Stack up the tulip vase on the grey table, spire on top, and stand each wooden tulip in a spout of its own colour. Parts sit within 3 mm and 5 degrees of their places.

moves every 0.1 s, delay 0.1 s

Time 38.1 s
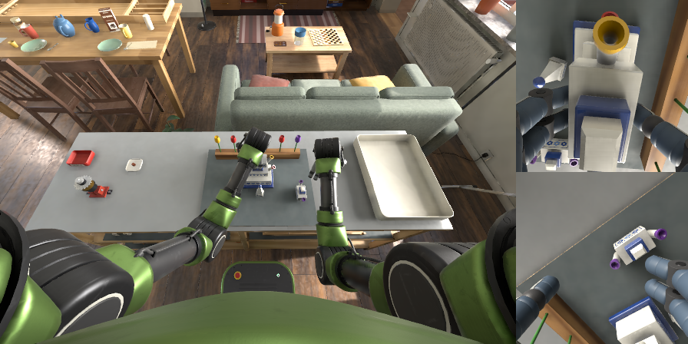C560 R567686356500600500450500413076t500453646i512546646m488546647e557654257 L502687367500600499500501600044t500530645i512469646m488469647e463648274 E500560

hold
L501503500500499501500
L501507501
L501510501
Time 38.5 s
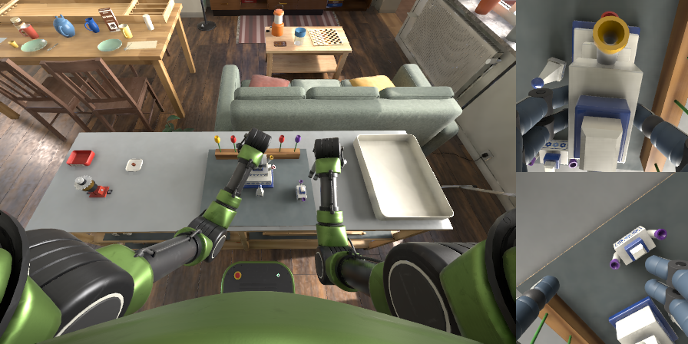C560 R567686356500600500450500413076t500453646i512546646m488546647e557654257 L502688367499600499499501600044t500530645i512469646m488469647e464648274 E500560

L500511500
L500511499
L499510498
L499509498500500500500
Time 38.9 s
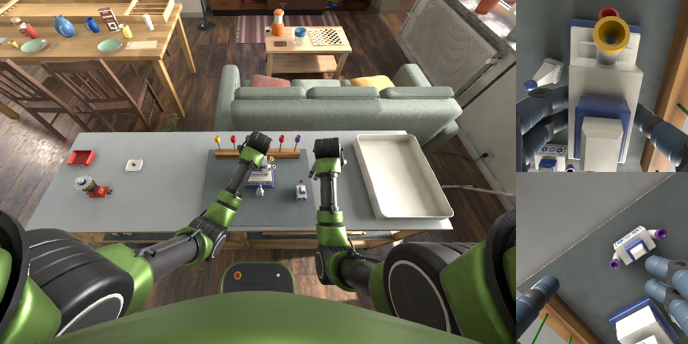C560 R567686356500600500450500413076t500453646i512546646m488546647e557654257 L502692368499600499499501600044t500530645i512469646m488469647e464648274 E500560

L499507499
hold
hold
hold
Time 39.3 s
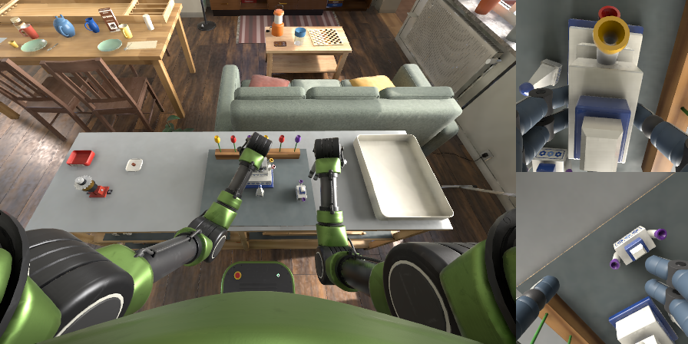C560 R567686356500600500450500413076t500453646i512546646m488546647e557654257 L502694368499600499499501600044t500530645i512469646m488469647e464648274 E500560

Lt500483496i500514497m500514497
L500499499t500494499i500505499m500505499
L500498499t500501500i500499500m500499500
L500497499t500502500i500498500m500498500
L499495499t500503500i500497500m500497500
L499492499t500504500i500496500m500496500
L499482498501497500500t500513500i500488500m500488500
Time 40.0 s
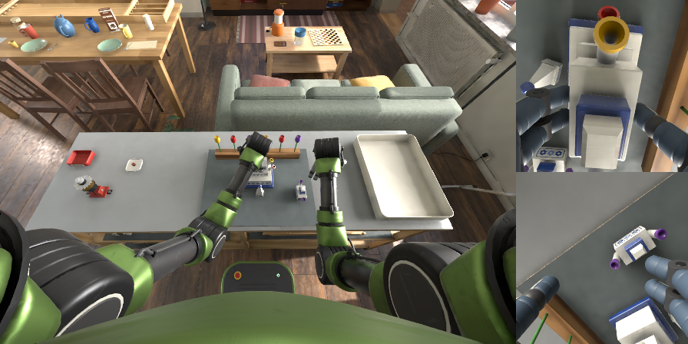C560 R567686356500600500450500413076t500453646i512546646m488546647e557654257 L502693368499600499499501600051t500534645i512466646m488466647e464648274 E500560

L500472497501493499500t500514500i500488500m500487500
L500461493503485498500t500511500i500490500m500490500
L501457489504479497500
L501462482505475497500
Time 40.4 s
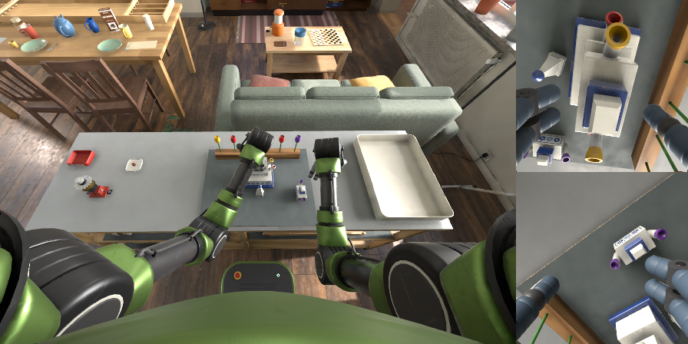C560 R567686356500600500450500413076t500453646i512546646m488546647e557654257 L502682366501600502485498599075t500547645i512454646m488454647e465648274 E500560

L502470477506475497500
L502481472506475498500
L504490469505475497500
L504501465506472497500
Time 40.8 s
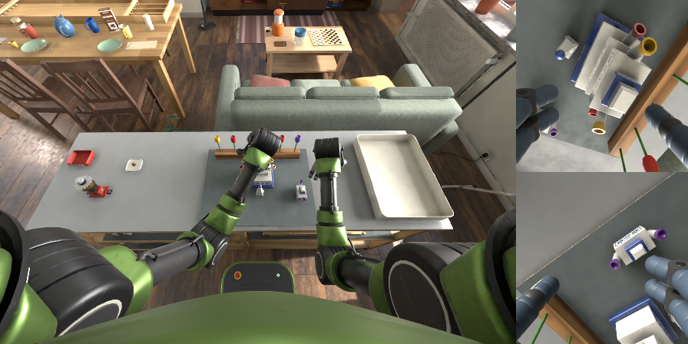C560 R567686356500600500450500413076t500453646i512546646m488546647e557654257 L503674358503600509457493590076t500547645i512454646m488454647e465650269 E500560

L504509463506469496500
L504517462507467497500
L504522464507466496500
L504528466507466496500
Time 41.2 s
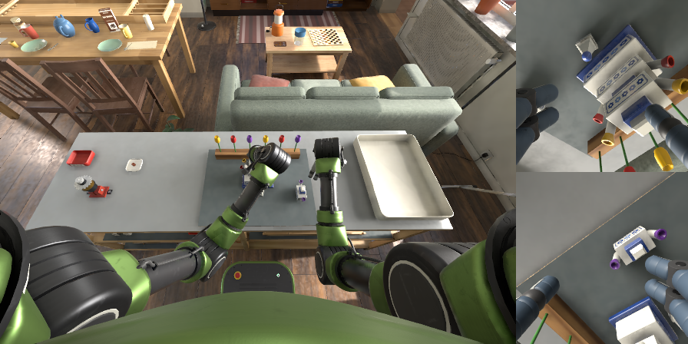C560 R567686356500600500450500413076t500453646i512546646m488546647e557654257 L505679347502598518427489568076t500547645i512454646m488454647e464652261 E500560

L503533468507466496500
L503538474507467496500
L502541479506470497500
L501538488505476497500
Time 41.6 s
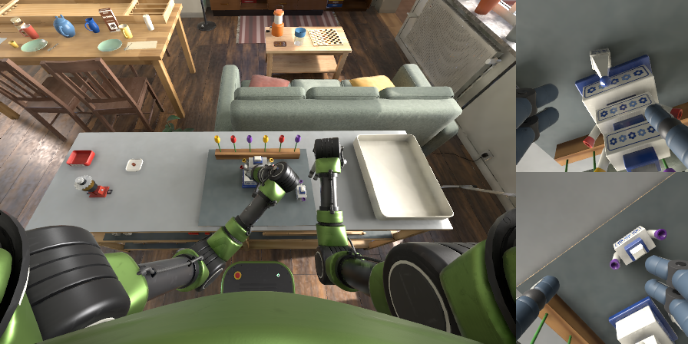C560 R567686356500600500450500413076t500453646i512546646m488546647e557654257 L506691338498597526407489535076t500547645i512454646m488454647e463653257 E500560

L500531495504482498500
L499519499
L499509500501495499500
hold
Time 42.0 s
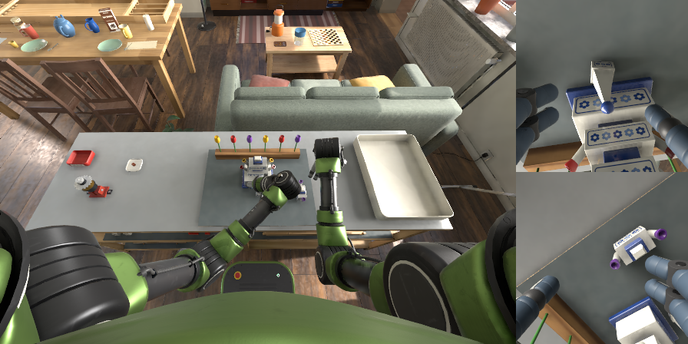C560 R567686356500600500450500413076t500453646i512546646m488546647e557654257 L506699337495596529402489519076t500547645i512454646m488454647e464653257 E500560

hold
hold
L499511502t500495500i500504500m500504500
L498522506t500494500i500505500m500505500
L497533509500501500500i500505500
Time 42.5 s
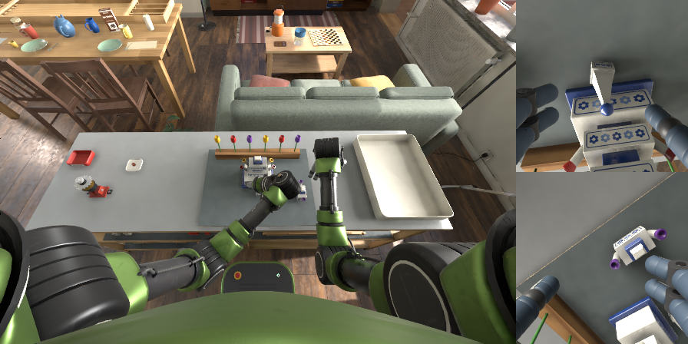C560 R567686356500600500450500413076t500453646i512546646m488546647e557654257 L506701337495596529402489519073t500546645i512455646m488455647e464653258 E500560

L497537510t500494500i500505500m500505500
L497539511500501499500t500495500i500505500m500505500
L497538511501501499500t500495500i500505500m500505500
L498535510t500495500i500505500m500505500
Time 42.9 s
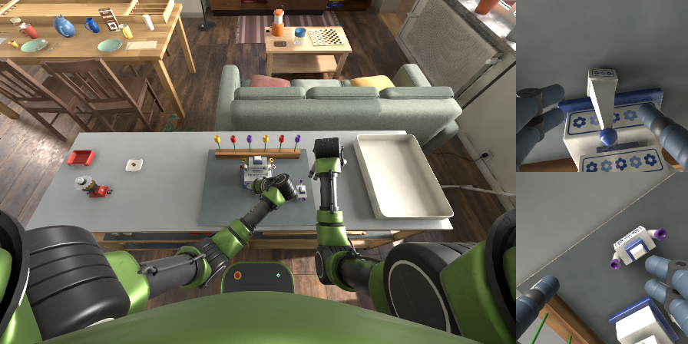C560 R567686356500600500450500413076t500453646i512546646m488546647e557654257 L505714341496596529402490519061t500539645i512461646m488461647e465652260 E500560

L498532508t500495500i500505500m500505500
L498525506t500495500i500505500m500505500
L499517504t500495500i500505500m500505500
L499509502t500496500i500505500m500505500
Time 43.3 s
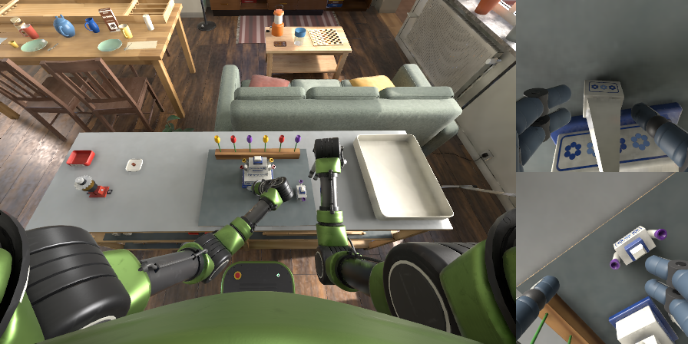C560 R567686356500600500450500413076t500453646i512546646m488546647e557654257 L505724344496596529403490520050t500533645i512466647m488466647e467651263 E500560

Lt500495500i500505500m500505500
Lt500496500i500505500m500505500
Lt500496500i500505500m500505500
Lt500496500i500505500m500505500
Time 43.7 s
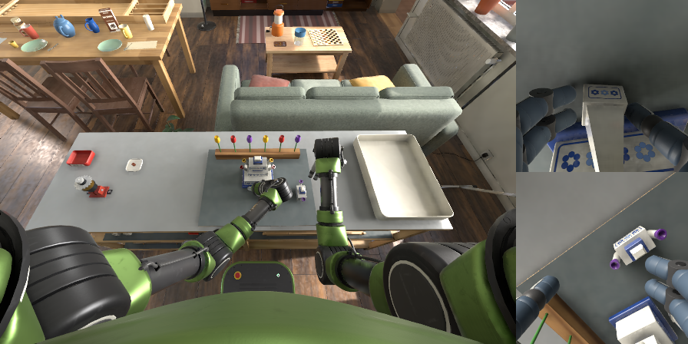C560 R567686356500600500450500413076t500453646i512546646m488546647e557654257 L505725345496596529403490520040t500528645i512470647m488472647e467651264 E500560

Lt500496500i500505500m500505500
Lt500496500i500505500m500505500
Lt500501500i500505500m500501500
Li500505500
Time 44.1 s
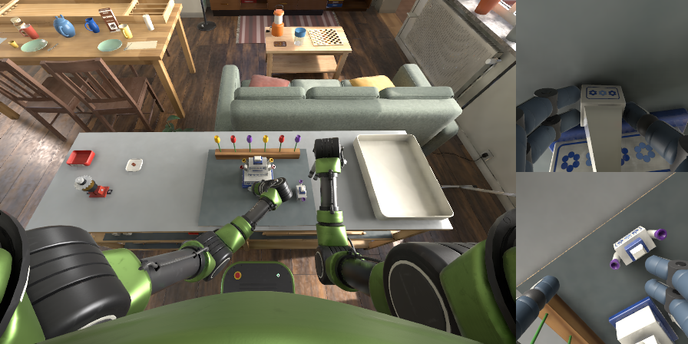C560 R567686356500600500450500413076t500453646i512546646m488546647e557654257 L505725345496596529403490520034t500525645i512474647m488475647e467651263 E500560

L499497498500499499500t500499500i500501500m500502499
L499494497500497498500t500489497i500505498m500508497
L498492495501493495500t500480494i500511497m500514496
L498493493503489493500t500476490i500516494m500518494
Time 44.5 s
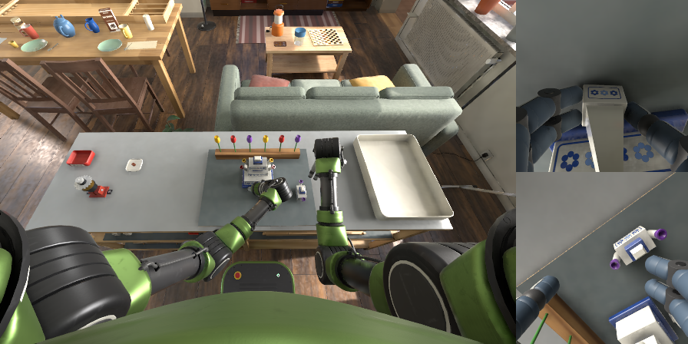C560 R567686356500600500450500413076t500453646i512546646m488546647e557654257 L505725344497596529402492518032t500525645i512475647m488476646e466651263 E500560

L497495491504485490500t500478491i500517494m500519494
L496496491504483489500t500479492
L494496490503481489500t500480493
L492496490503480489500
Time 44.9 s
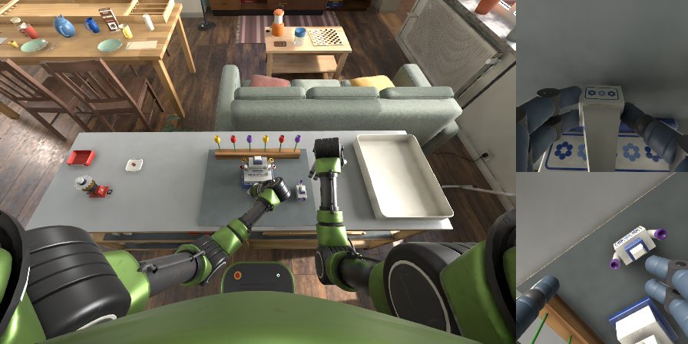C560 R567686356500600500450500413076t500453646i512546646m488546647e557654257 L504723342502594533400502501030t500523644i512475646m488476647e463652260 E500560

L491496491504479488500
L489496491504478488500
L487495492504475487500
L484494492504472487500
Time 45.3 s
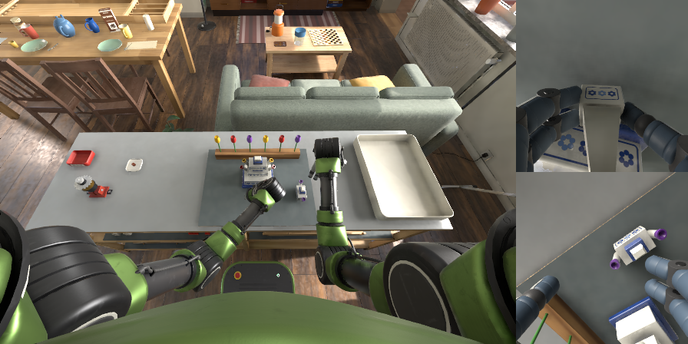C560 R567686356500600500450500413076t500453646i512546646m488546647e557654257 L501722339506592538404516477030t500523644i512475646m488476647e459654256 E500560

L481494493505470486500
L478494494504468486500
L476493496504467487500
L474493498503466487500
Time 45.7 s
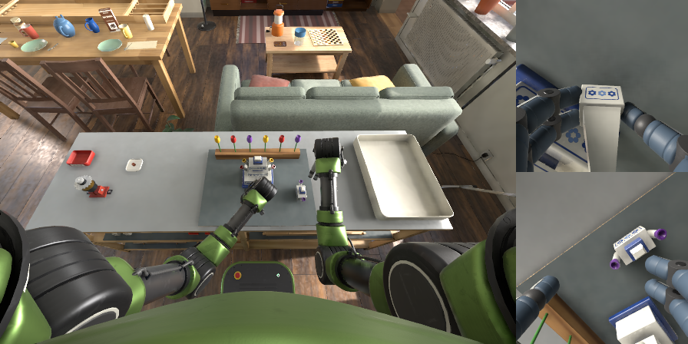C560 R567686356500600500450500413076t500453646i512546646m488546647e557654257 L495720337506589545421532447030t500523644i512475646m488476647e454655251 E500560

L472492499503466488500
L470492501503465488500
L469492504502465489500
L468493505501465490500
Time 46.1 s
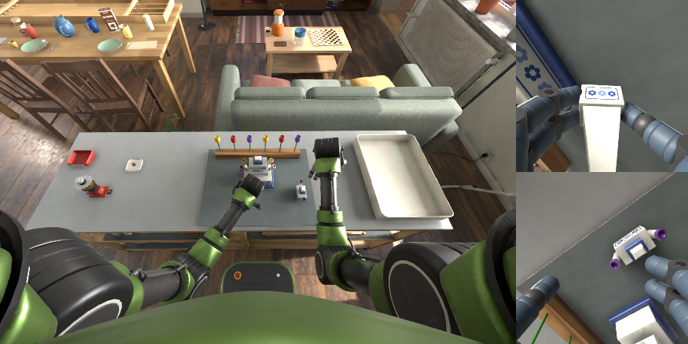C560 R567686356500600500450500413076t500453646i512546646m488546647e557654257 L485718338500587549453543423030t500523644i512475646m488476647e451655248 E500560

L467493507500465490500
L467492509500465490500
L466492511500464491500
L466492513499464491500
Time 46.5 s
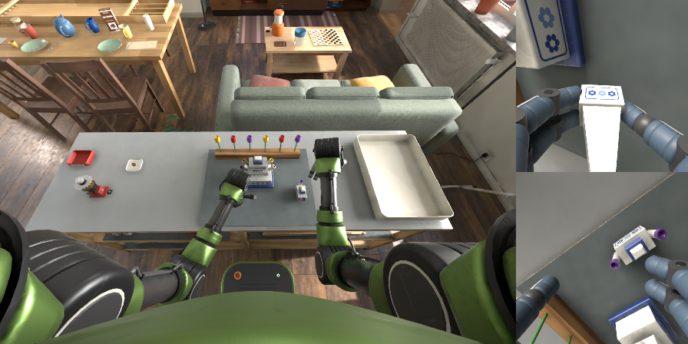C560 R567686356500600500450500413076t500453646i512546646m488546647e557654257 L474715340490588547493547412030t500523644i512475646m488476647e450655249 E500560

L466492514498464491500
L466492516497465491500
L466492517496465491500
L467492519495465491500
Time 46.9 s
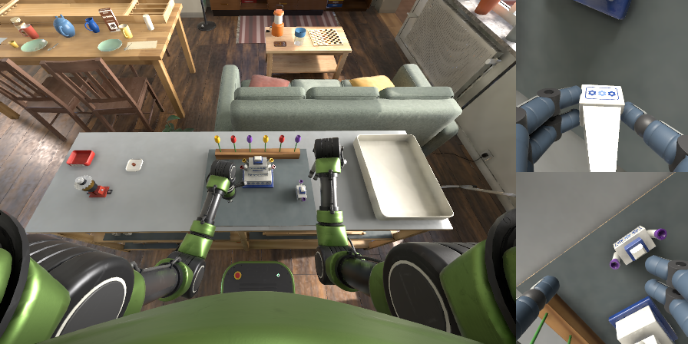C560 R567686356500600500450500413076t500453646i512546646m488546647e557654257 L463713345481590539534543416030t500523644i512475646m488476647e449655255 E500560

L467492520494465491500
L468492522494465491500
L469491524493465491500
L470491525492465491500
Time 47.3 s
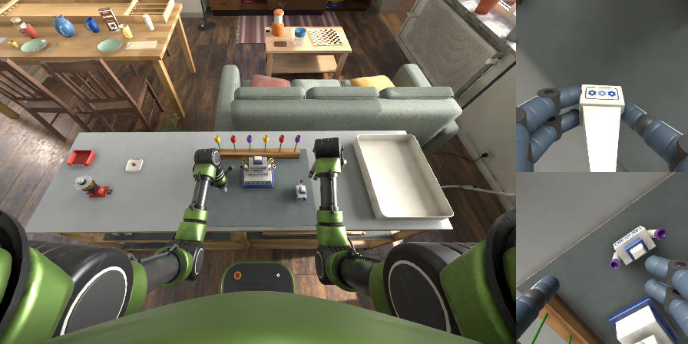C560 R567686356500600500450500413076t500453646i512546646m488546647e557654257 L452711352478595524569532435030t500523644i512475646m488476647e447653265 E500560

L472491526491466490500
L473490527491466490500
L475490528490467490500
L476489529490467489500
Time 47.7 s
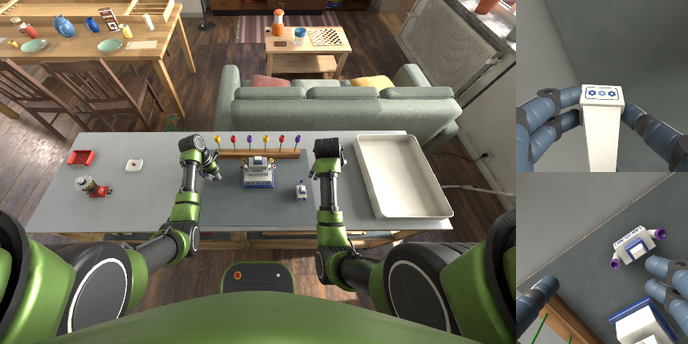C560 R567686356500600500450500413076t500453646i512546646m488546647e557654257 L443708361483598506592518465030t500523644i512475646m488476647e443647279 E500560

L478489529489467488500
L480488530488468488500
L482487529488469488500
L484487528488471488500
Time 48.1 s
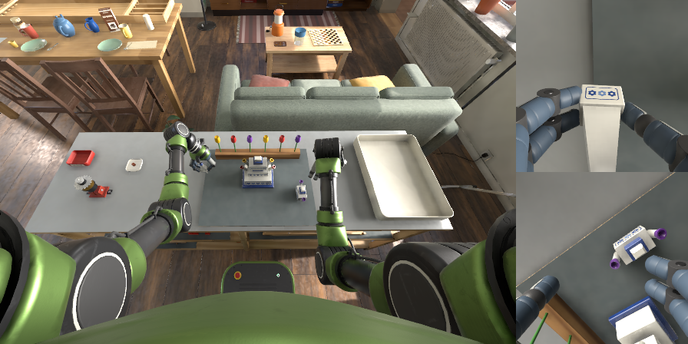C560 R567686356500600500450500413076t500453646i512546646m488546647e557654257 L436705370498599488600502501030t500523644i512475646m488476647e435638294 E500560

L488488524490475489500
L491490519492480490500
L494493512495487493500
L497495506497493496500
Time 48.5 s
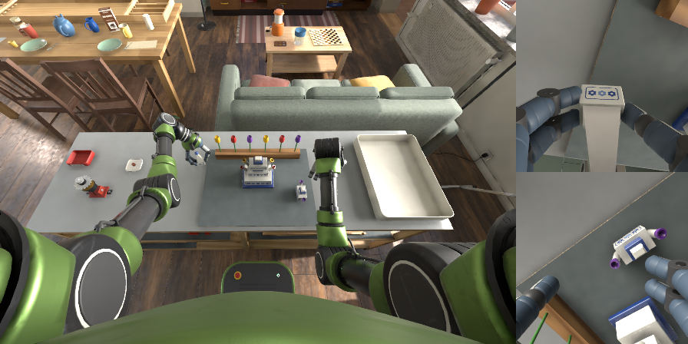C561 R567686355500600500450500413076t500453646i512546646m488546647e558654257 L432702378515596478595492529030t500523644i512475646m488476647e429628305 E500560

L499497502499497499500
hold
hold
hold
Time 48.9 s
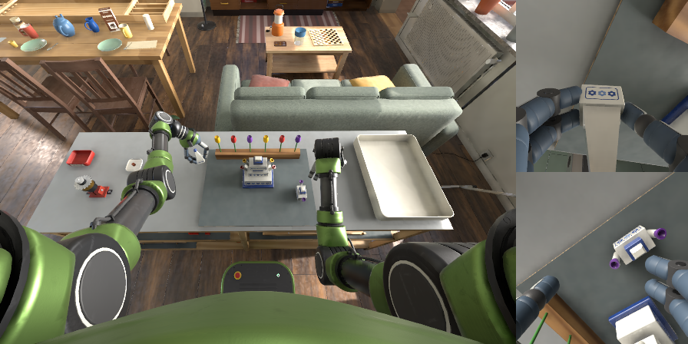C560 R567686355500600500450500413076t500453646i512546646m488546647e557654257 L432701380518596477594490533030t500523644i512475646m488476647e428627306 E500560

Lt500481493i500518494m500520493
hold
L502499498
hold
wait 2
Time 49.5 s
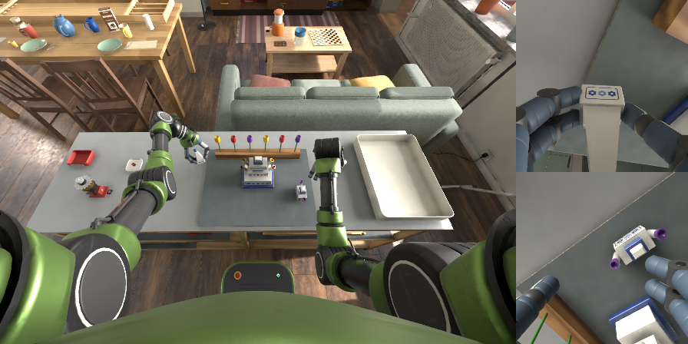C560 R567686355500600500450500413076t500453646i512546646m488546647e557654257 L432701379518596477594491533030t500523644i512475646m488476647e428627306 E500560

hold
R497505495500507500500
R493511491500514500500
R488517487500523500500
R487521486500529500500
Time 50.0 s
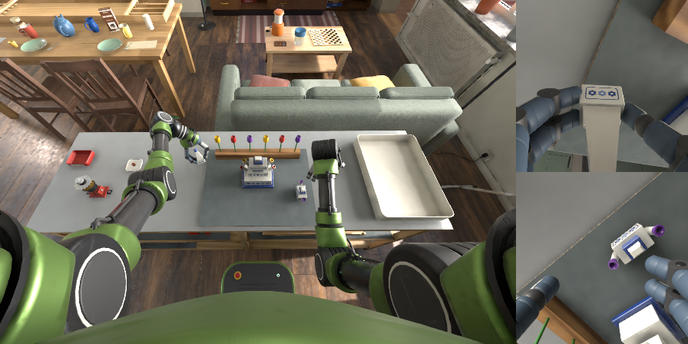C560 R565689353500600500440500420076t500453646i512546646m488546647e557654255 L432701379518596477594491533030t500523644i512475646m488476646e428627306 E500560

R486522485500534500500
R487523486500536500500
R488523487500537500500
R488523488500537500500
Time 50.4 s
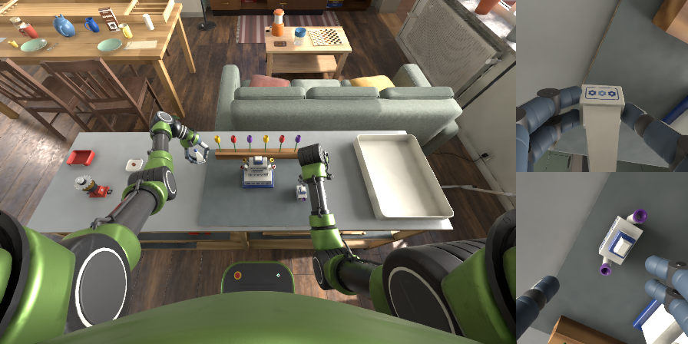C560 R560696349500600500413500450076t500453646i512546646m488546647e556654255 L432701379518596477594491533030t500523644i512475646m488476646e429627306 E500560

R489524488500536500500
R490525489500534500500
R493524491500528500500
R496520494500521500500
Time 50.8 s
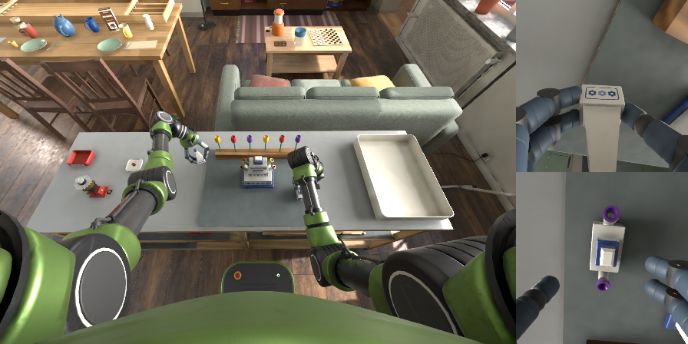C560 R557705345500600500401500487076t500453646i512546646m488546647e554654258 L432701379518596477594491533030t500523644i512475646m488476646e429627306 E500560

R498513496500513500500
hold
hold
hold
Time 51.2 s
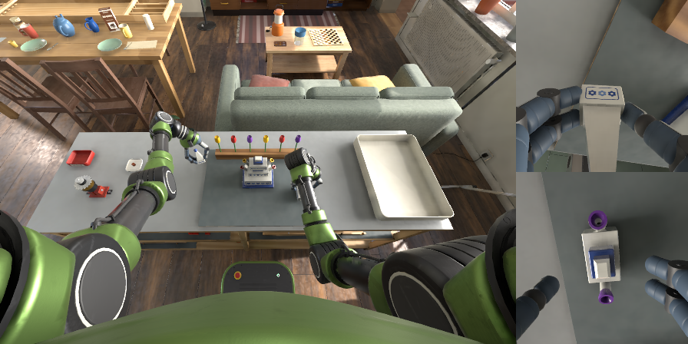C560 R556708345500600500400500499076t500453646i512546646m488546647e554654259 L432701379518596477594491533030t500523644i512475646m488476647e429627306 E500560

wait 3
R501500499
hold
hold
R501509499t500505500i500495500m500495500
R501518499
R501527498500499500500t500505500i500495500m500495500
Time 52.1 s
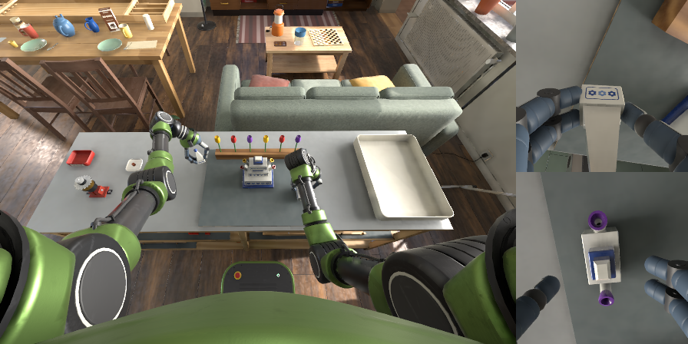C560 R556711345500600500400500499070t500456646i512543646m488543647e554654259 L432701379518596477594491533030t500523644i512475646m488476646e429627306 E500560

R501530498t500505500i500495500m500495500
R500530498t500505500i500495500m500495500
R500528499t500505500i500495500m500495500
R500522499t500505500i500495500m500495500
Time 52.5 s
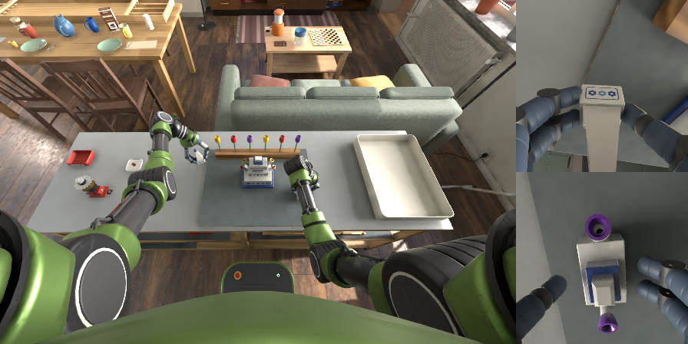C560 R556721344500600499400500498060t500461646i512538646m488538647e554654260 L432701379518596477594491533030t500523644i512475646m488476646e429627306 E500560

R500516499t500505500i500495500m500495500
R500509499t500505500i500495500m500495500
Rt500505500i500495500m500495500
R501501499t500505500i500495500m500495500
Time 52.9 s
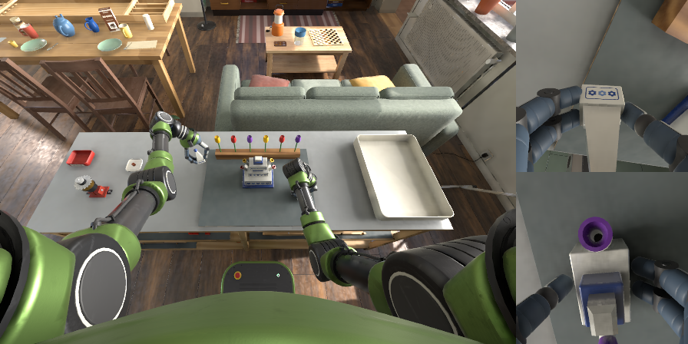C560 R556725344500600500400500498049t500467646i512533647m488533647e554653260 L432701379518596477594491533030t500523644i512475646m488476646e429627306 E500560

Rt500505500i500495500m500495500
Rt500505500i500495500m500495500
Rt500505500i500495500m500495500
Rt500502500i500495500m500495500
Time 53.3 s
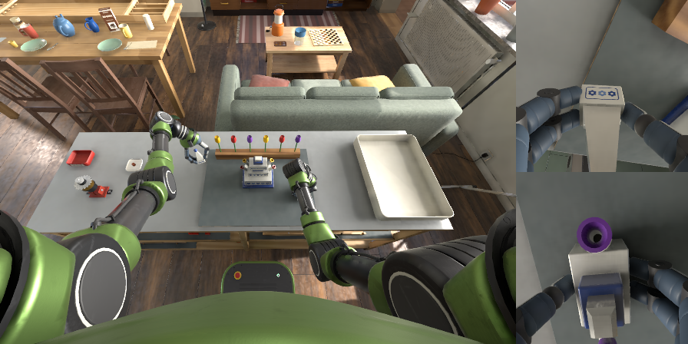C560 R556725344500600500400500498039t500471646i512528647m488528647e554654260 L432701379518596477594491533030t500523644i512475646m488476646e429627306 E500560

Rt500505498i500497499m500496499
R500499499t500514495i500491497m500490497
R500494499500499500500t500523492i500485495m500485495
R500485499500497500500t500523492i500483495m500483495
R499472500500493500500i500482495m500482495
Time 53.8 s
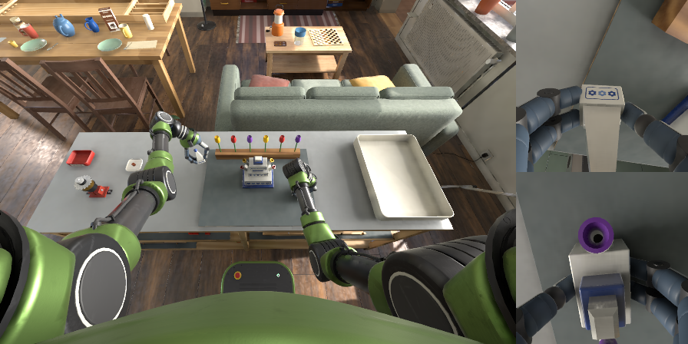C561 R556724344500600500400500497036t500474645i512527646m488527647e554654260 L432701379518596477594491533030t500523644i512475646m488476647e429627306 E500560

R497460500500487500500
R493448502500480500500 Lt500482494i500519493m500521493
R489441504500474500500
R483438507500470500500
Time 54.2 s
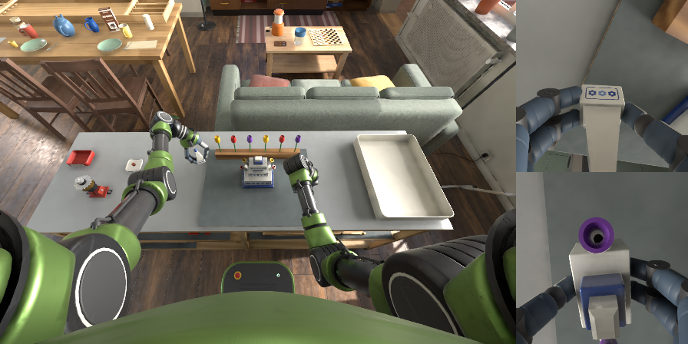C560 R554709345500600500403500477036t500474645i512527646m488527647e554654256 L432701379518596477594491533030t500523645i512476646m488476646e429627306 E500560

R478440509500467500500
R472445511500465500500
R468450513500464500500
R464455515500464500500
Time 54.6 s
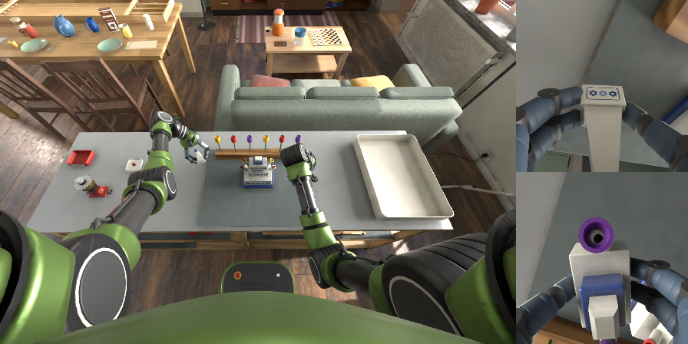C560 R546690349500600499419500442036t500474645i512527646m488527647e553654257 L432701379518596477594491533030t500524645i512476646m488477646e429627306 E500560

R460459517500465500500
R456464518500465501500
R452468520500465501500
R448473521500465501500
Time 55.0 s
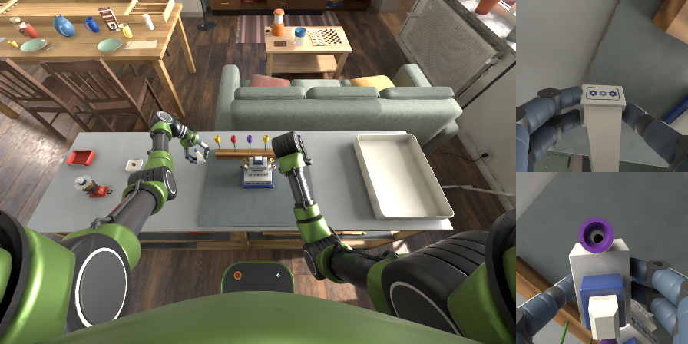C560 R531677355501600499449500414036t500474645i512527646m488527647e549652264 L432701379518596477594491533030t500524645i512476646m488477646e429627306 E500560

R445478523501465500500
R444484523501467500500
R445490523501471501500
R453498519500477501500
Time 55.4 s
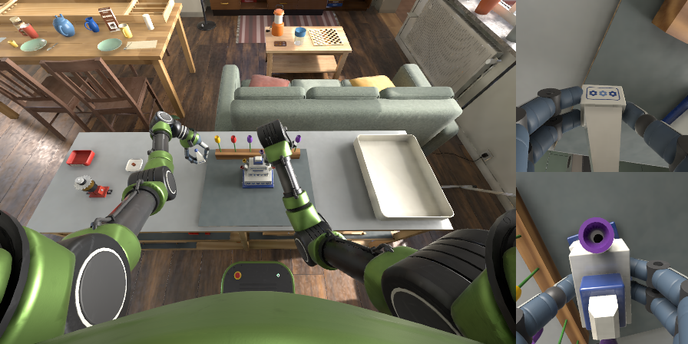C561 R513672364501600500485500401036t500474645i512527646m488527647e543649273 L432701379518596477594491533030t500524645i512476646m488477646e429627306 E500560

R465505514500484501500
R478508508500490501500
hold
R497502500 Lt500480493i500517494m500520493
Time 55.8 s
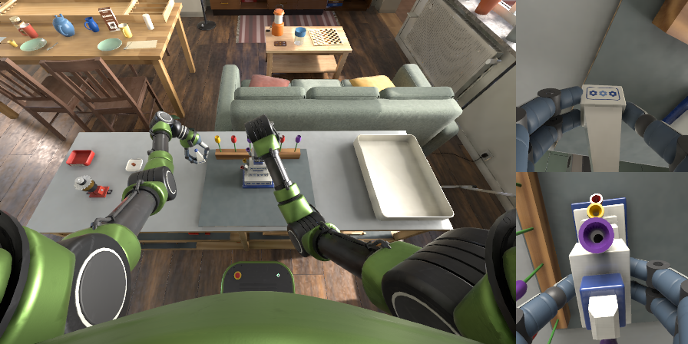C561 R503674368501600499500499400036t500474645i512527646m488527647e540646277 L432701379518596477594491533030t500524645i512476646m488477646e429627305 E500560

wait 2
R501499499
hold
R501501499
R500505499499500500500
